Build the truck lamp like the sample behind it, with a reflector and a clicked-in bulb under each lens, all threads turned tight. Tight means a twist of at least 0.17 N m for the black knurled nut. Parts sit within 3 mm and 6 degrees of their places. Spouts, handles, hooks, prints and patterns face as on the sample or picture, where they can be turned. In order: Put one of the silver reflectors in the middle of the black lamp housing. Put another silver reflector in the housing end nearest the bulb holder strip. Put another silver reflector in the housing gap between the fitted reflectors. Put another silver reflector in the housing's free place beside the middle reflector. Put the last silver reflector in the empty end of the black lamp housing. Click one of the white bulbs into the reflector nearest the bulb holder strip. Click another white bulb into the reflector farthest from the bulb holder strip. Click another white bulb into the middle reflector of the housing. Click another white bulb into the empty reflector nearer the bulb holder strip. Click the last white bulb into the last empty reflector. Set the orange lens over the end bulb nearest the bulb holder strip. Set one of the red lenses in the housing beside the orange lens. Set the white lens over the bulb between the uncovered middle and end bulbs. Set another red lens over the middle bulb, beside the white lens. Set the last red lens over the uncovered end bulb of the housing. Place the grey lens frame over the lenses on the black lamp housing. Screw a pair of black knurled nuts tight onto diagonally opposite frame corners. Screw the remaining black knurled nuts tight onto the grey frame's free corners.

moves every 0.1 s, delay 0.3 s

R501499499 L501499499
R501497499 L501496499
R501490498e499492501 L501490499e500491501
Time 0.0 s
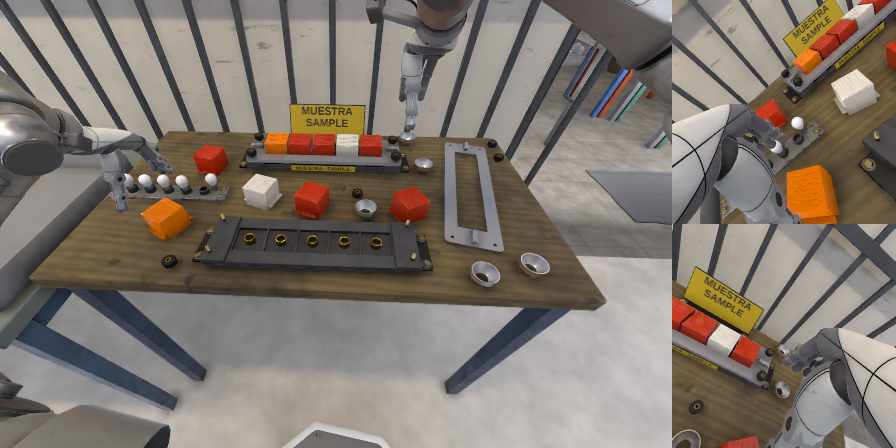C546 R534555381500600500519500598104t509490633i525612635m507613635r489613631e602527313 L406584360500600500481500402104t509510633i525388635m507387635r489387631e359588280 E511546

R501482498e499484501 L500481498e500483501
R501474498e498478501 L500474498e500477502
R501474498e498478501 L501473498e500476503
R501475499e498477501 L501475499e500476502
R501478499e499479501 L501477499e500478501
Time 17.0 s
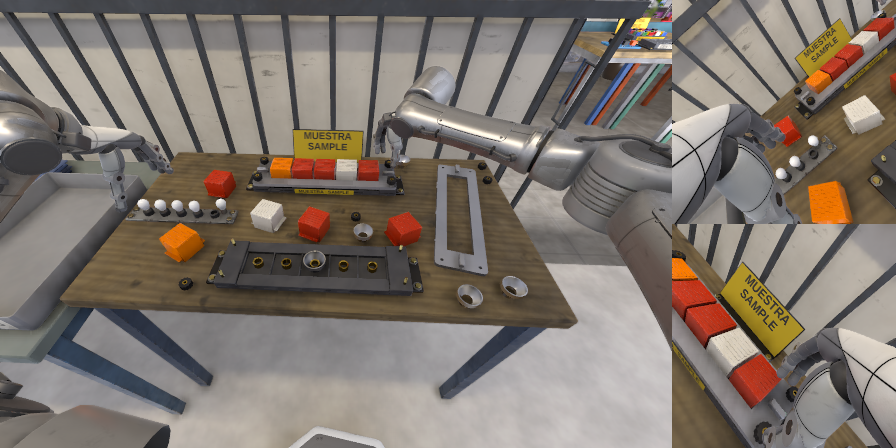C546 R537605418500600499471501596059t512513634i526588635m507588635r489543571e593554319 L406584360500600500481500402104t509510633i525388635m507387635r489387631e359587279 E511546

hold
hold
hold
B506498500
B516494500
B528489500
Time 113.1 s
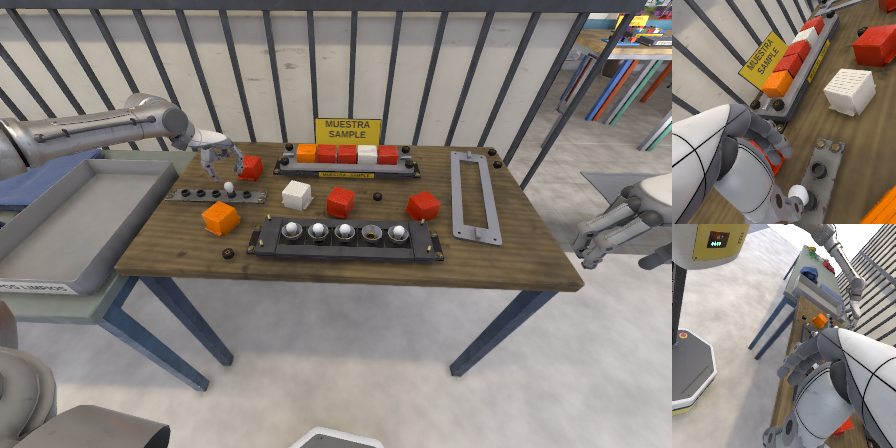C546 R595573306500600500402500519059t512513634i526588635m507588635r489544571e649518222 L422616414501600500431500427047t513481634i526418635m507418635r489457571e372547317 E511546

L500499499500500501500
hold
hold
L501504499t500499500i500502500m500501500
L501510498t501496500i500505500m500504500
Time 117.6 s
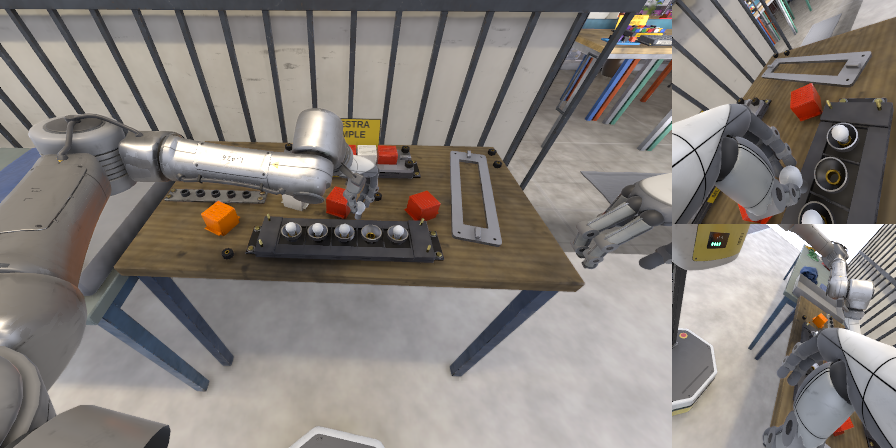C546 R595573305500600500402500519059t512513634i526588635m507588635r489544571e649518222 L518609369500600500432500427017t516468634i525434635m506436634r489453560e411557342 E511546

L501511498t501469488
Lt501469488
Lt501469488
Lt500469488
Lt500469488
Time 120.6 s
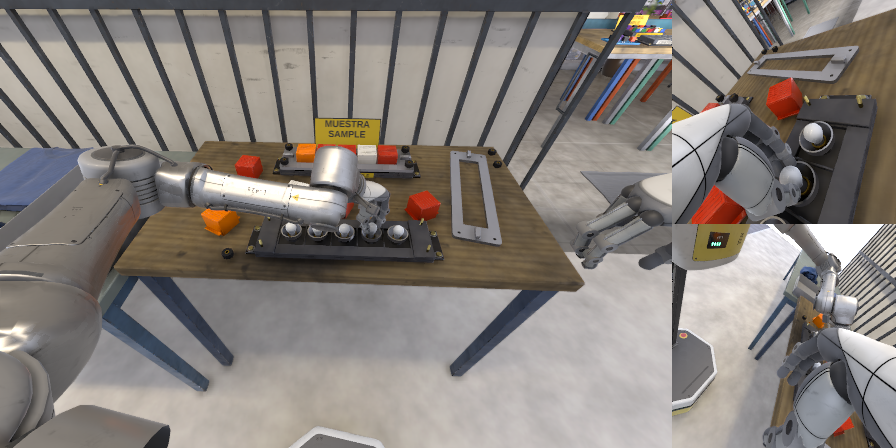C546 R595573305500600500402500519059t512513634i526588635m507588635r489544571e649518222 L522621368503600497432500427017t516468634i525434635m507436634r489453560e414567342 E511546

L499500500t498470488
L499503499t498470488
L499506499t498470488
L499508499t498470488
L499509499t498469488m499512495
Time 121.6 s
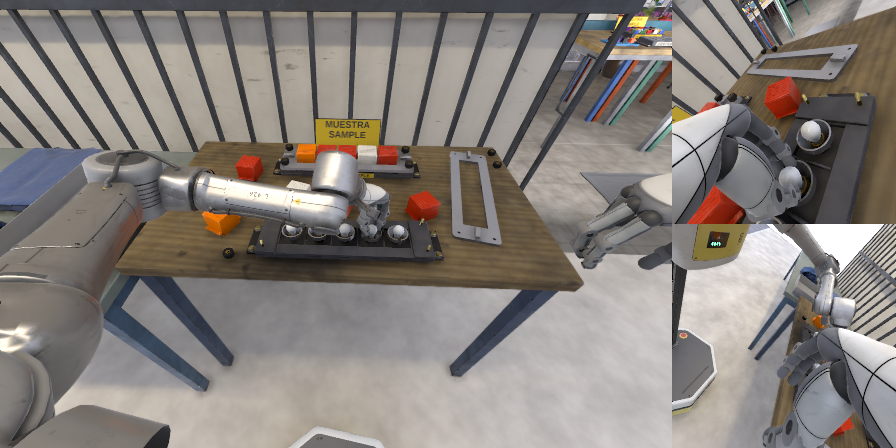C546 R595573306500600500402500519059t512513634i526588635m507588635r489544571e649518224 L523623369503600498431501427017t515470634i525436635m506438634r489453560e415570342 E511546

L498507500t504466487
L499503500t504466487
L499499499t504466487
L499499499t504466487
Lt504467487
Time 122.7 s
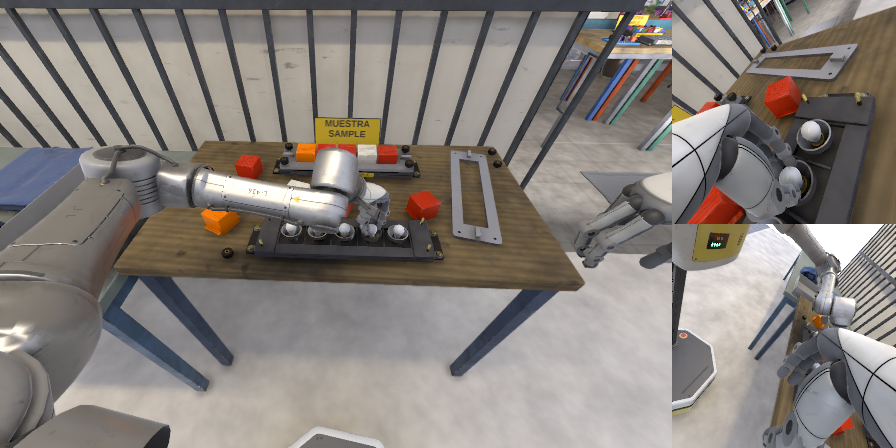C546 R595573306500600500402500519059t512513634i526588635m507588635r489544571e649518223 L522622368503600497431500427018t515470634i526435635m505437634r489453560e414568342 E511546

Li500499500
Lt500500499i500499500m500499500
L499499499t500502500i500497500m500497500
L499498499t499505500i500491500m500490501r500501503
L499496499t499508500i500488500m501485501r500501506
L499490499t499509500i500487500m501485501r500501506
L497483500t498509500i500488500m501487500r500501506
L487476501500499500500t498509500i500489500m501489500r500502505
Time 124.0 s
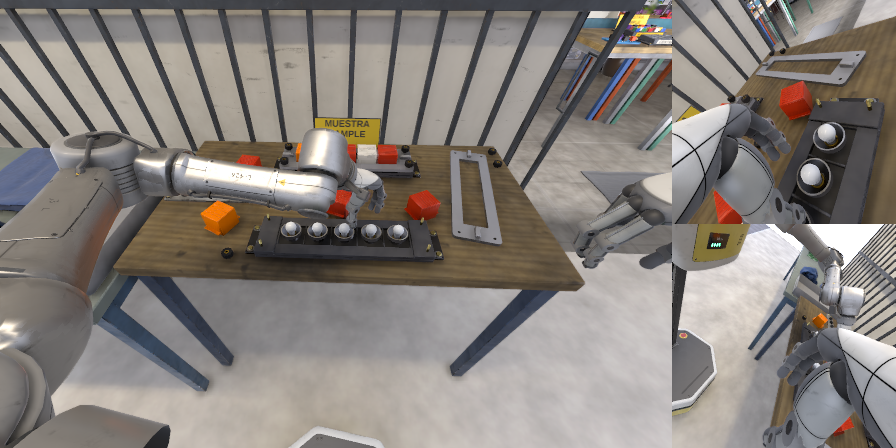C546 R595573305499600500402499519059t512513634i526588635m507588635r489544571e649518222 L513612369503600498433500425068t512492634i526407635m507407635r489457571e405560340 E511546

L441500508500496501500t500501500m500498500e458485473
L442500508500496501500
L442500509500496501500
L442499509500496500500
L441500509500497500500
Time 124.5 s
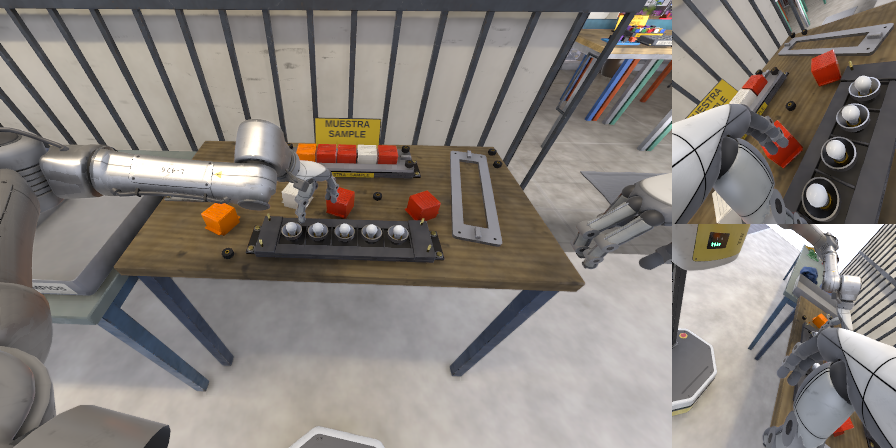C546 R595573306499600500402499519059t512513634i526588635m507588635r489544571e649518222 L483611374502600498438500421084t510499634i526399635m507399635r489457571e382552326 E511546

L441499509501496501500
L442499509501496501500
L442500508500496501500e481480472
L442500508500496501500
L444500509500496501500
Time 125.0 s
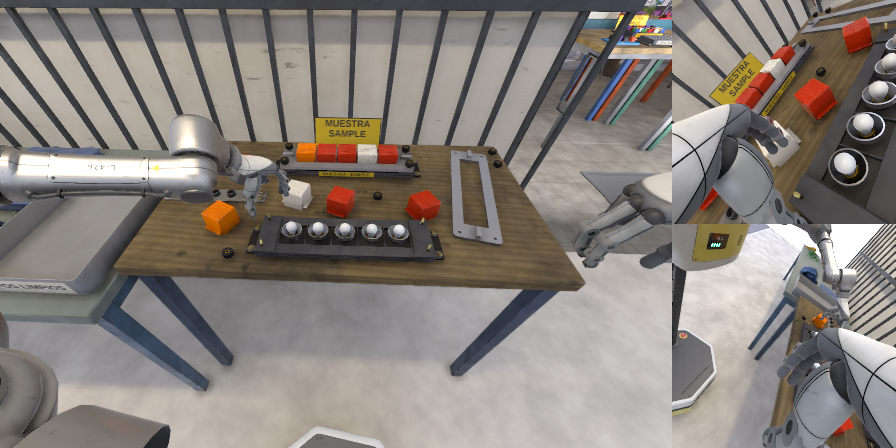C546 R595573306500600500402500519059t512513634i526588635m507588635r489544571e649518223 L453611380501600500444500417084t510499634i526399635m507399635r489457571e366544309 E511546

L449505507500497501500
L457510506501497501500
L472515504
L486516502
L496510500
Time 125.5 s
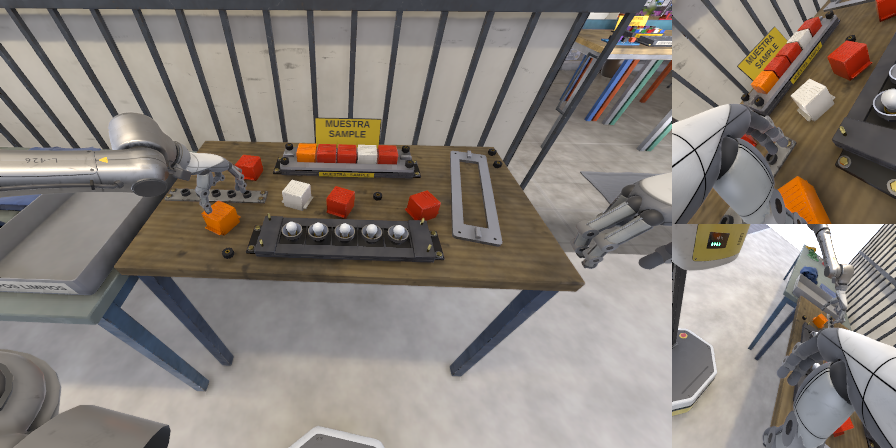C546 R595573306500600500402500519059t512513634i526588635m507588635r489544571e649518223 L426613385500600500449500414084t510499634i526399635m507399635r489457571e359537297 E511546

L499503499
hold
hold
hold
hold
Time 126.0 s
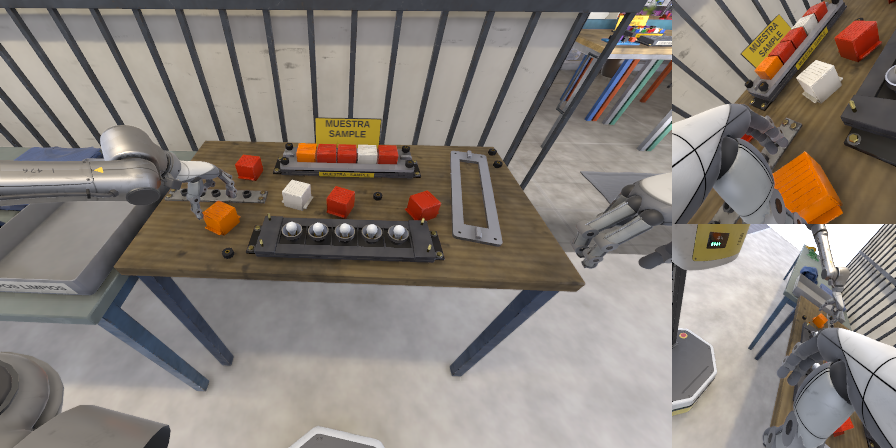C546 R595573306500600500402500519059t512513634i526588635m507588635r489544571e649518223 L422618385500600500449500414084t510499634i526399635m507399635r489457571e358539296 E511546

L501499499
hold
L501499499
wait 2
L500504499t500498500i500503500m500502500
L500509499t501495500i500507500m500505500
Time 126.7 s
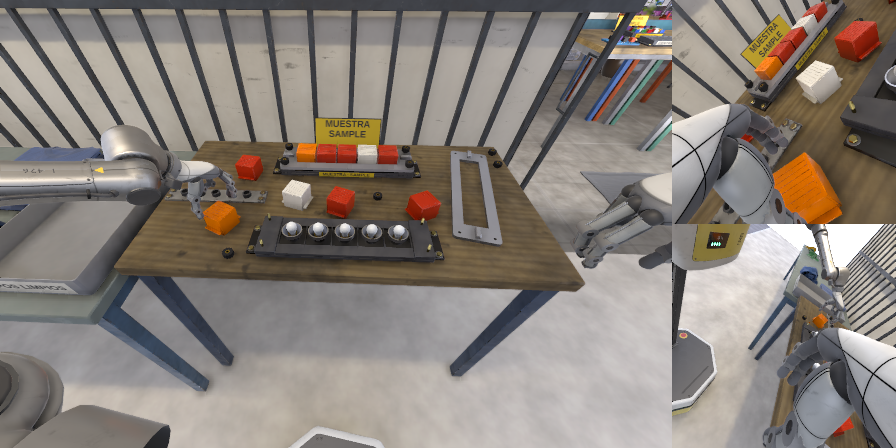C546 R595573306500600500402500519059t512513634i526588635m507588635r489544571e649518223 L423618385500600500449500414084t510499634i526399635m507399635r489457571e359539297 E511546

L500512499m500505500
L499512499t501495500i500506500m500505500
L500513499t501495500i500506500m500505500
L500514499t501495500i500506500m500505500
L500509499t501495500i500506500m500505500
L500503499t501495500i500506500m500505500
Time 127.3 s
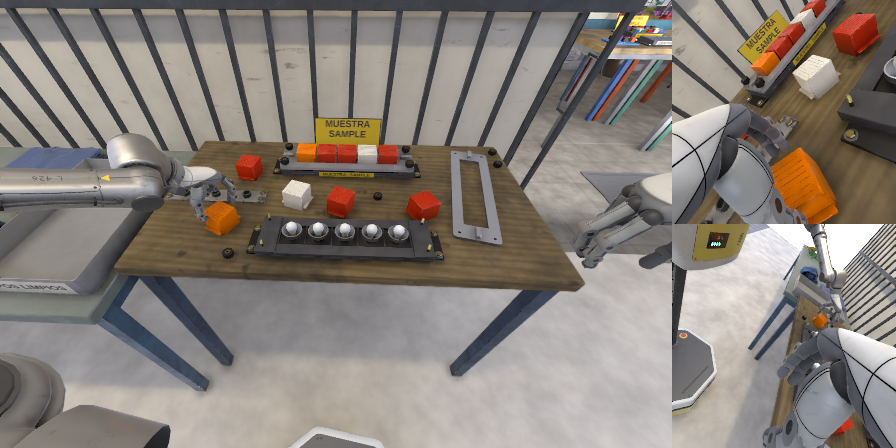C546 R595573306500600500402500519059t512513634i526588635m507588635r489544571e649518223 L422623385500600500449500414071t511493634i526407635m507405635r489457571e359542298 E511546

Lt501495500i500505500m500505500
Lt500501500i500500501m500505500
Lt500501500i500499500m500505500
Lt500497500i499502500m500501500
Lt501488499i499505499m500503499r500500499
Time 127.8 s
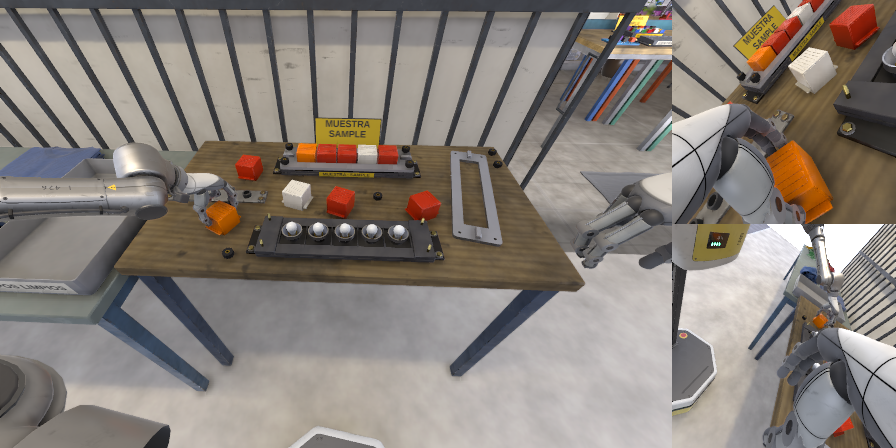C546 R595573306500600500402500519059t512513634i526588635m507588635r489544571e649518223 L423627385500600500449500414059t512489634i526414635m507413635r489457571e359544298 E511546

Lt501481498i499508499m500505498r500500497
Lt501480498i500509499m500507498
L500497499t501481498i499510499m500509498r500500497
L500491499t501481498r500500497
L500483499t501482498i499510499r500500497
L500472499t501481498r500500497
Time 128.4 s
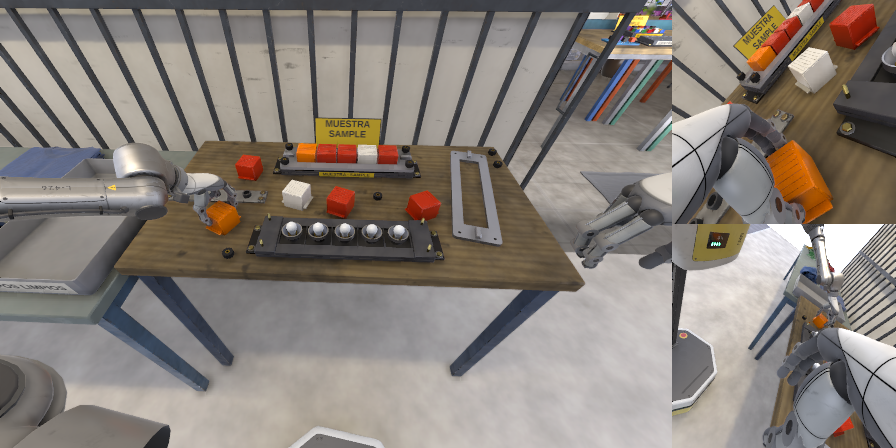C546 R595573306500600500402500519059t512513634i526588635m507588635r489544571e649518223 L423627385500600500449500414057t512487634i526414635m507414635r489457568e359544298 E511546

L502462499500499500500t501481498r500499497
L507454497500498500500t501481498r500499497
L515453494501496500500t501481498r500499497e501481497
L530463489502493500500t501481498r500499498e503489503
L544478484503489501500t501481498
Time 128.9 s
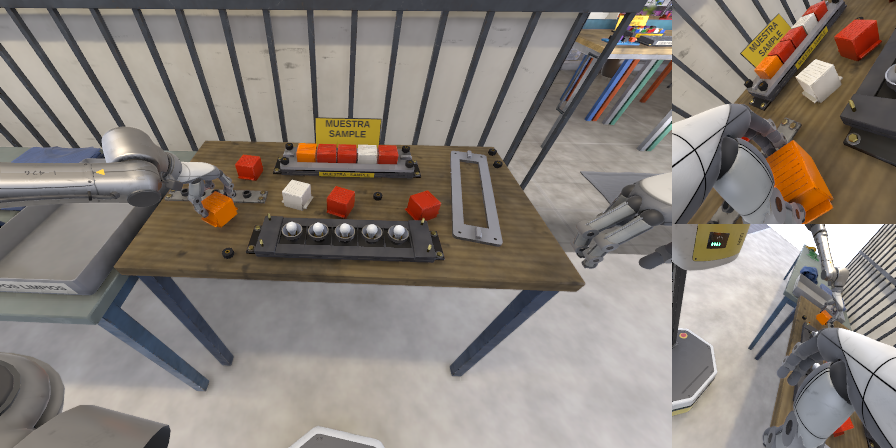C546 R595573306500600500402500519059t512513634i526588635m507588635r489544571e650518223 L423614385500600500450500413057t512487634i526414635m507414635r489456563e358537296 E511546

L551491482503487501500t501481498r500498499
L553496482504487500500t501481498
L553500482504487500500t501481498
L553500482504486501500t501481498
L552501482504486501500t501481498
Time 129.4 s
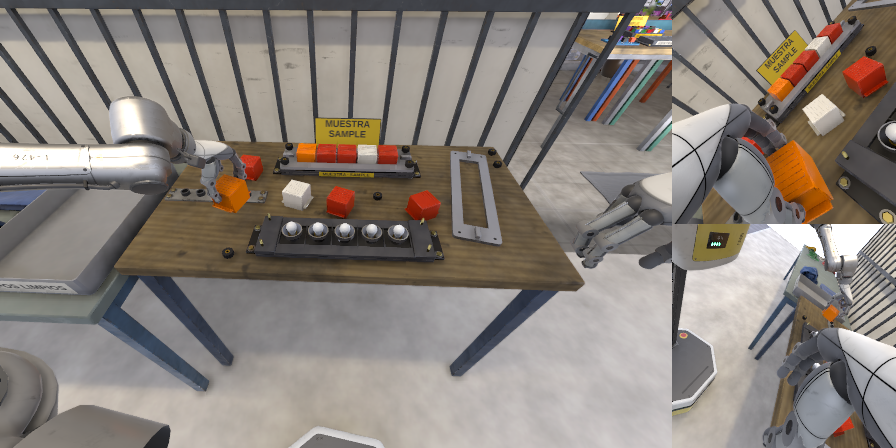C546 R595573306500600500402500519059t512513634i526588635m507588635r489544571e649518223 L442601379498600505466504406057t512487634i526414635m507414635r489454560e362539303 E511546

L550504483503487502500t501481498e544528548
L541514485502490502500t501481498e542527540
L530522489502493501500t501481498e535527528
L516525493501496501500t501481498e521524515
L506519496t501481498e510516506
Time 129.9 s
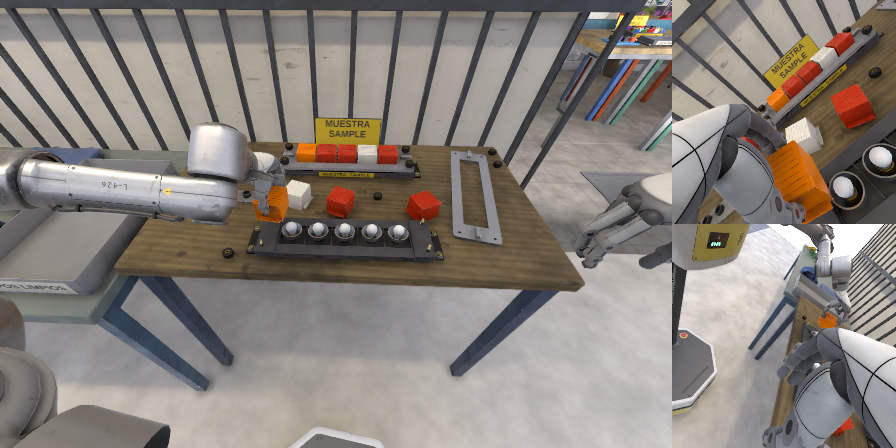C546 R595573306500600500402500519059t512513634i526588635m507588635r489544571e649518223 L468603370495599511489511401057t512487634i526414635m507414635r489453560e381554325 E511546

L500511498t501481498e503509501
L499503499t501481498e500502500
Lt501481498
Lt501481498
L499499499t501481498
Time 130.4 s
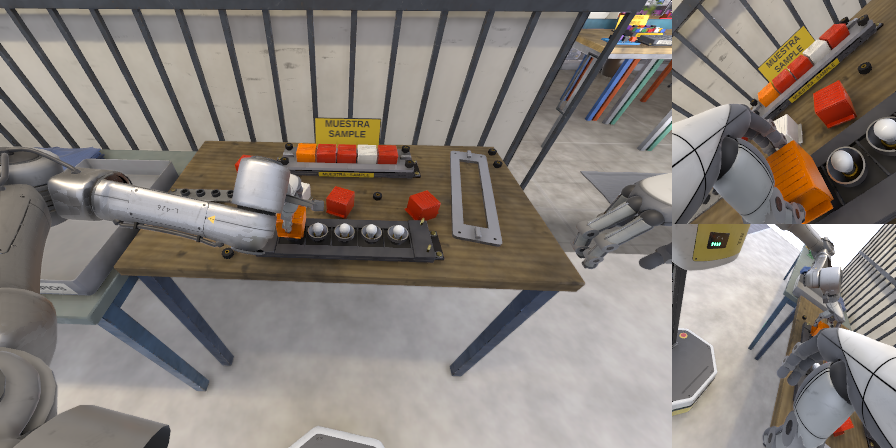C546 R595573306500600500402500519059t512513634i526588635m507588635r489544571e649518222 L474612368493599512494512401057t512487634i526414635m507414635r489453560e387561329 E511546

L498500499500499499500t501481498
L498502498t501481498
L498504499t501481498
L498507499t501481498
L498510500t501481498
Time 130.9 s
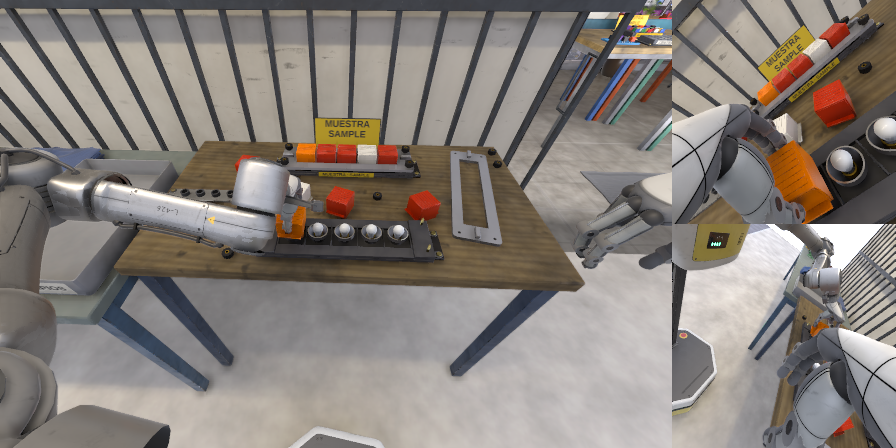C546 R595573306500600500402500519059t512513634i526588635m507588635r489544571e649518222 L474613368494599512495512401057t512487634i526414635m507414635r489453560e386561328 E511546

L499512501t501481498
L499510501t501481498
L499507500t501481498
L499503499t501481498
L499501499t501481498
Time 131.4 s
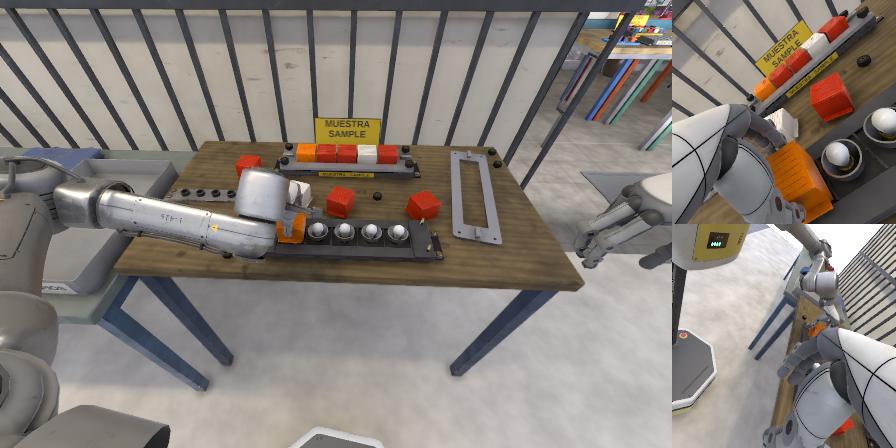C546 R595573306500600500402500519059t512513634i526588635m507588635r489544571e649518222 L473618369494599512494511401057t512487634i526414635m507414635r489453560e386564328 E511546

L500500499t501481498
L501499499t501481498
L501499499501499498500t501481498
L499500499501499497500t501481498
L497500497500500496500t501481498m499508499
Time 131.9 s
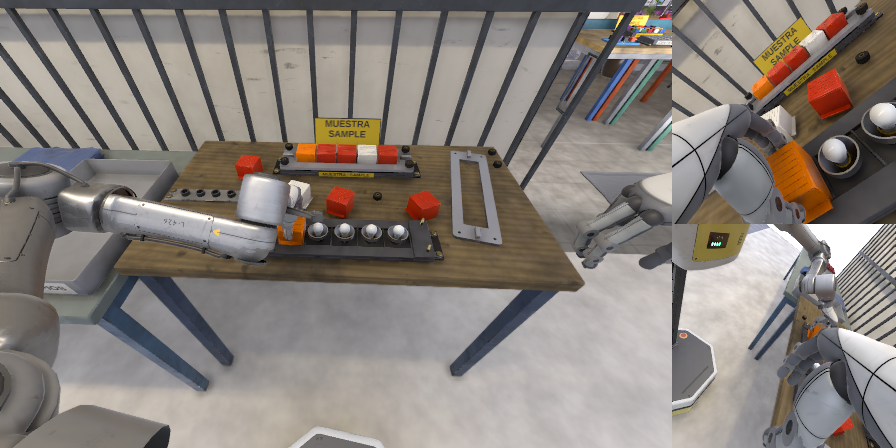C546 R595573306500600500402500519059t512513634i526588635m507588635r489544571e649518223 L474619369494599512495511401057t512487634i526414635m507414635r489453560e386566328 E511546

L497500497t501481498
L497501498498500497500t501481498
L498502500496500497500t501482498
L498503503492500498500t500482498
L499504505490500500500t500482498m500509498e502490504
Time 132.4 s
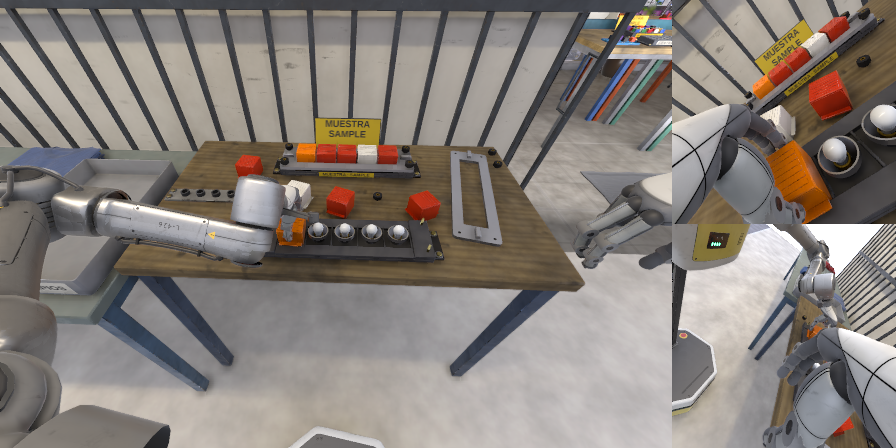C546 R595573306500600500402500519059t512513634i526588635m507588635r489544571e649518222 L473620368499599511496511401057t512487634i526414635m506414635r489453560e384566326 E511546

L499502503493500500500t500482498e503491504
Lt500482498
Lt500482498
Lt500482498
Lt500482498
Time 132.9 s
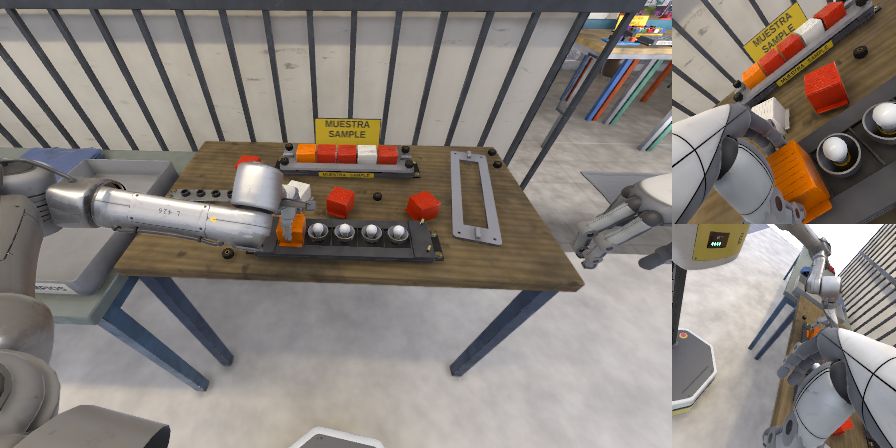C546 R595573306500600500402500519059t512513634i526588635m507588635r489544571e649518222 L473622369500600500496500400057t512487634i526414635m507414635r489453560e383563326 E511546

Lt500482498
Lt500482498
L499499499t500482498
Lt500482498
Lt500482498
Lt500482498
Lt500482498
L499500499t500491499i500505499m500505499
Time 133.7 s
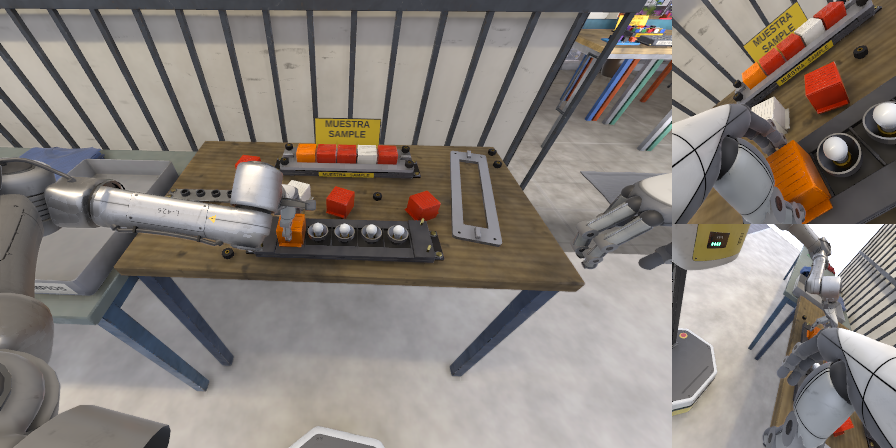C546 R595573306500600500402500519059t512513634i526588635m507588635r489544571e649518222 L473622370500600500496500400057t512487634i526414635m507414635r489453560e383563326 E511546

Lt500499500i500501500m500501500
Lt500501500i500499500m500499500
hold
Lt500501500i500499500m500499500
Lt500501500i500499500m500499500
L499498499t499505500i500495500m500495500
Lt499507500i500492500m500492500r500502505
L500493499t499509500i500489500m500490500
L500487499i500492500m500492500r500501506
L496479504m500495500r500501506
L491474513500501500500r500501505
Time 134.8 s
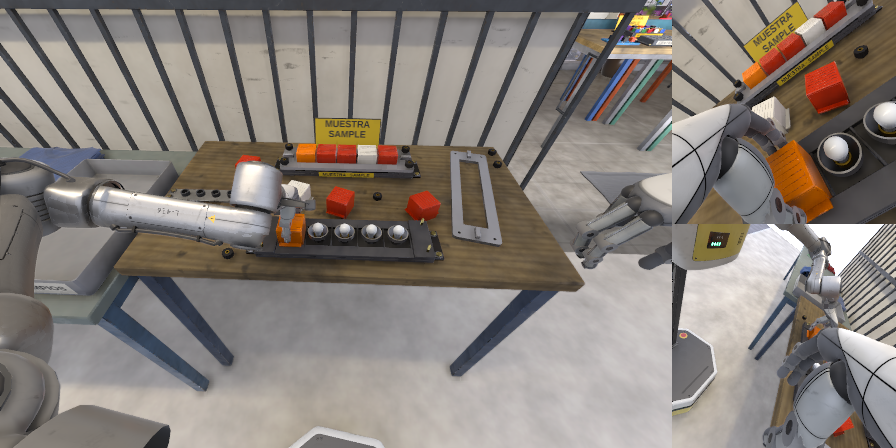C546 R595573306500600500402500519059t512513634i526588635m507588635r489544571e649518223 L472622370500600500496500400072t511494634i526406635m507406635r489455563e383563326 E511546

L483475526500502500500r500501504
L476482539500503500500
L471490547500503500500
L470496549500503500500e495490496
L469498550500503500500e497492498
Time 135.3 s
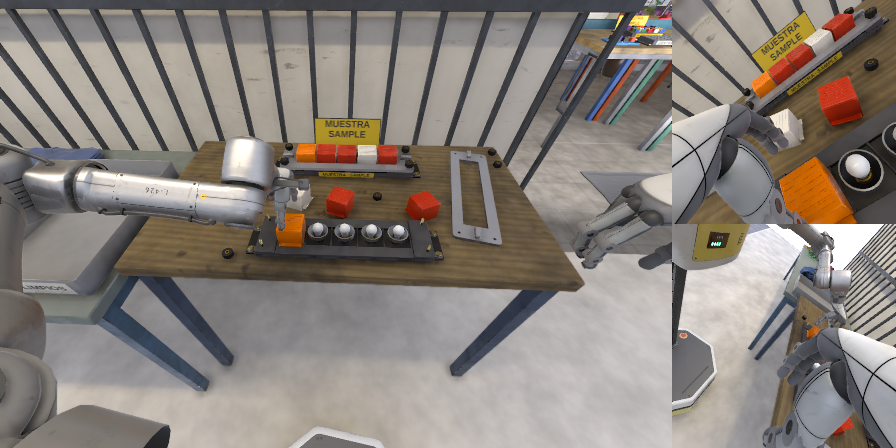C546 R595573306500600500402500519059t512513634i526588635m507588635r489544571e649518223 L468611377500600500494500400083t510499634i526400635m507399635r489456571e380554324 E511546

Re501503502 L469499549501504500500e501495501
L469499549501504500500
L470498549502503500500
L469502549501503500500
L470501550501503500500
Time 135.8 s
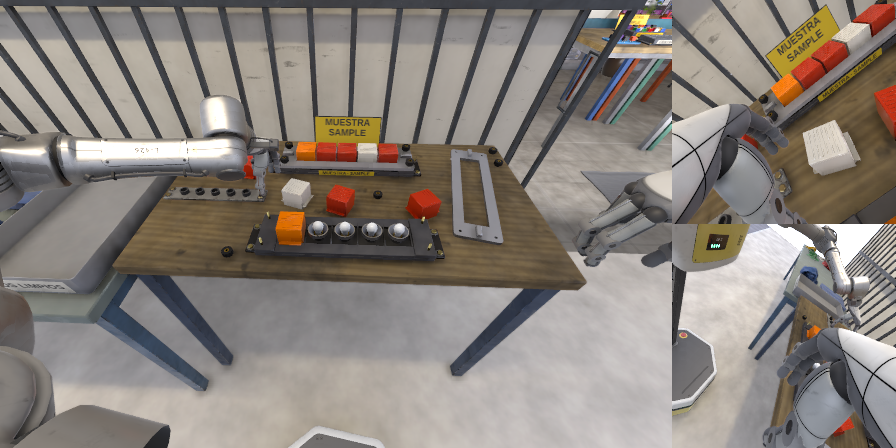C546 R595572306500600500402500519059t512513634i526588635m507588635r489544571e649518222 L453609403500600499487499401084t510499634i526400635m507399635r489456571e379549323 E511546

L471501549501503500500
L472503547501503500500
L473507543502503501500
L476513537502503501500
L482517527
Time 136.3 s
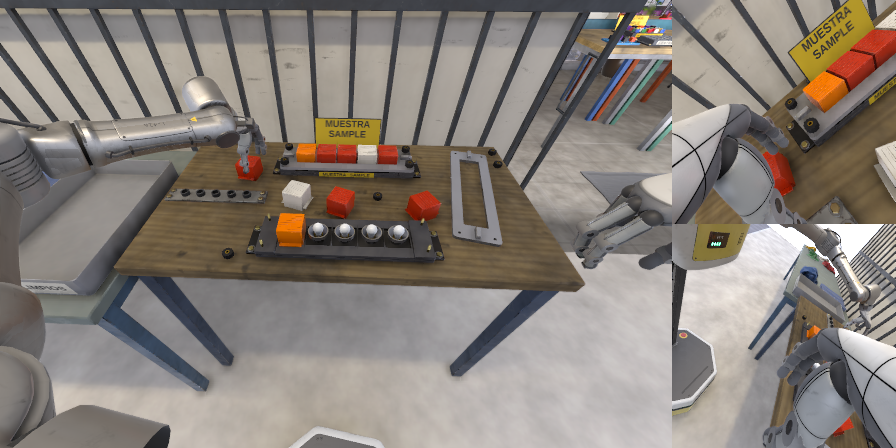C546 R595573305500600500402500519059t512513634i526588635m507588635r489544571e649518222 L438610429501600498481499402084t510499634i526400635m507399635r489456571e387551330 E511546

L490518516501501501500e520510511
L496515506
hold
hold
hold
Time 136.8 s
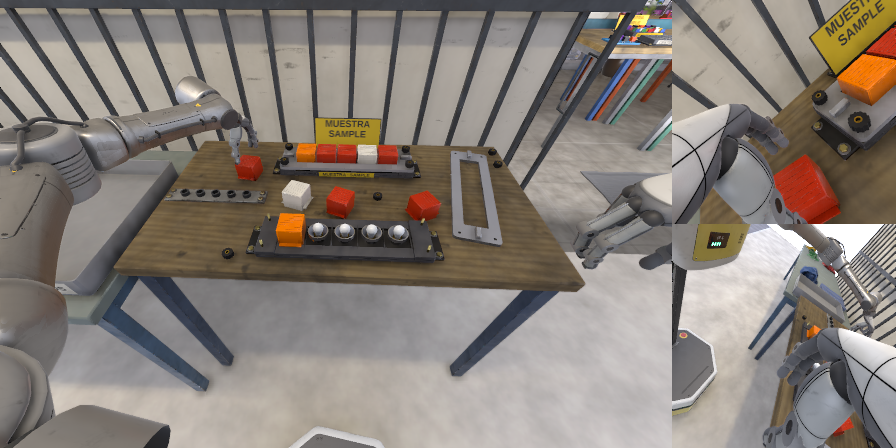C546 R595573305500600500402500519059t512513634i526588635m507588635r489544571e649518222 L429617444500600499477499403084t510499634i526400635m507399635r489456571e397556335 E511546

L500500499
L500503499t501497500i500503500m500503500
L499507499t501495500i500505500m500505500
L499510499i500505500m500505500
L499511499t501495500i500505500m500505500
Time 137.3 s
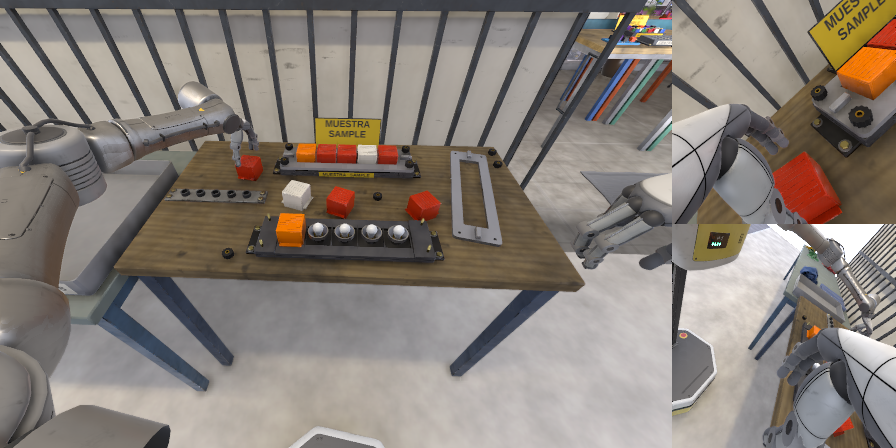C546 R595573305500600500402500519059t512513634i526588635m507588635r489544571e649518222 L429618444500600500478500403083t510499634i526400635m507399635r489456571e397557336 E511546

L500512499t501495500i500505500m500505500
L500514499t501495500i500505500m500505500
L500512498t501495500i500505500m500505500
Lt501495500i500505500m500505500
Lt501495500i500505500m500505500
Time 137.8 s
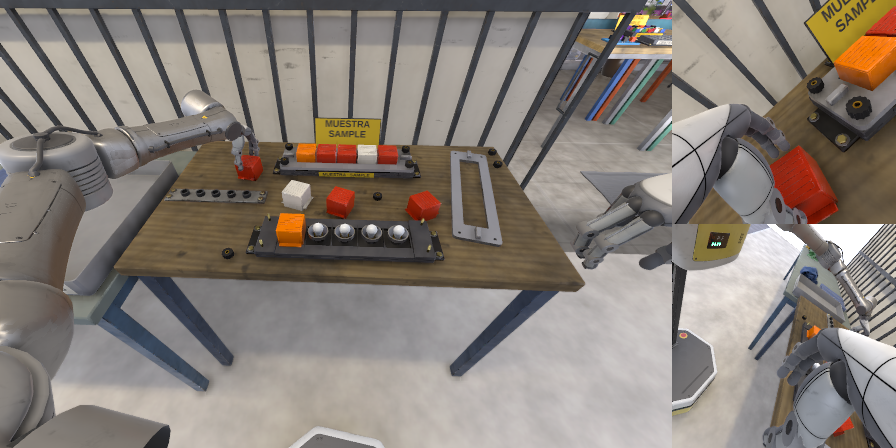C546 R595573305500600500402500519059t512513634i526588635m507588635r489544571e649518222 L429624444500600500477500403068t512491634i526408635m507407635r489456571e398560336 E511546

Lt500501500i500501500m500505500
Lt500497500i500501500m500501500
Lt501489500i499504500m500503499r500500498
Lt501481498i499508499m500506498r500500497
Lt501482498i499509499m500508498r500500497
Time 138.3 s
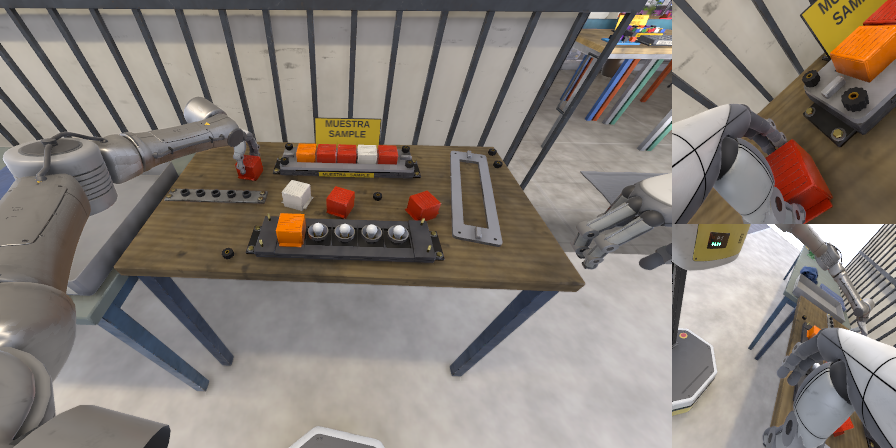C546 R595573305500600500402500519059t512513634i526588635m507588635r489544571e649518222 L429627444500600500478500403060t512489634i526413635m507413636r489456571e398561336 E511546

Lt501482498i499510499m500510498r500500497
Lt501482498r500500497
Lt501482498i499510499r500500497
Lt501482498r500500497
L500494499t501482498r500499497
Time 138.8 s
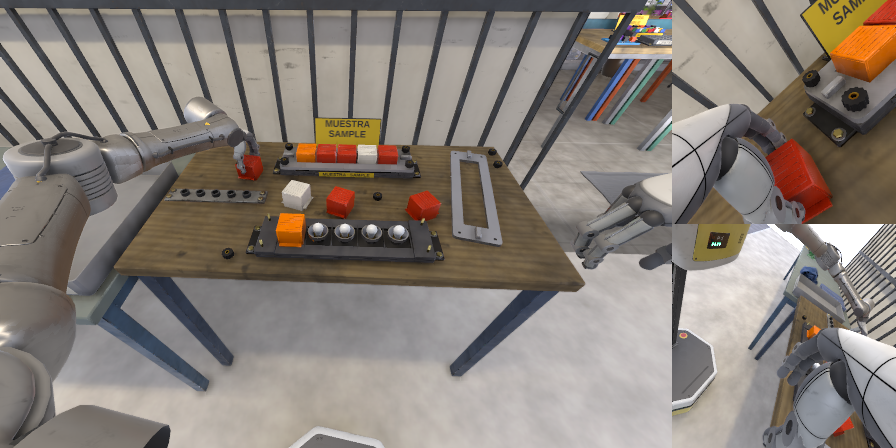C546 R595573305500600500402500519059t512513634i526588635m507588635r489544571e649518222 L429627444500600500478500403057t513486634i526413635m507413635r489456567e398561336 E511546

L500487499t501482498r500499497
L500474499t501482497r500499497
L500461498t501482497r500499498
L500451497t501482497e497475501
L501444497t501482498r500498499e498471500
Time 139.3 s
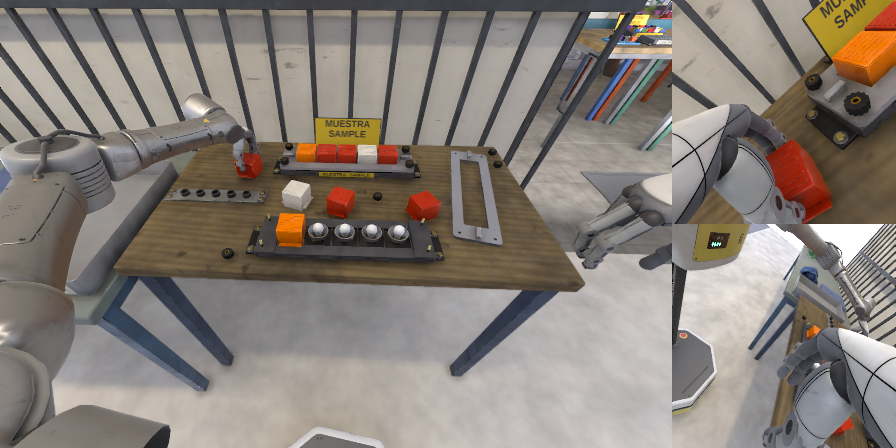C546 R595573305500600500402500519059t512513634i526588635m507588635r489544571e649518222 L429622444500600500478500403057t513486634i526413635m507413635r489455562e397559335 E511546

L509450488500499500500t501482498e492475497
L522467472501498500500t501482498e481483488
L532485459502498500500t500482498e477489484
L536495452502497500500t500482498e480497486
L537499451501497501500t500482498e485501489
